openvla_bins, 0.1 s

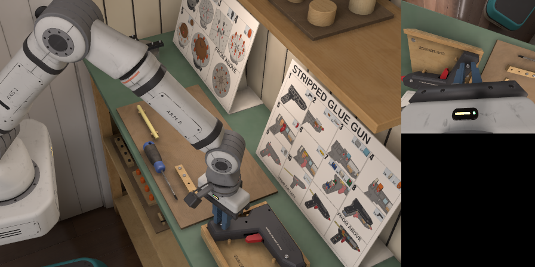R 48 197 1180, 0 72 69, -72 -48 50, 14. Base. Camera 1035, 0 -72 -69

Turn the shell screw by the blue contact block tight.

128 128 128 128 98 100 32 128 128 128
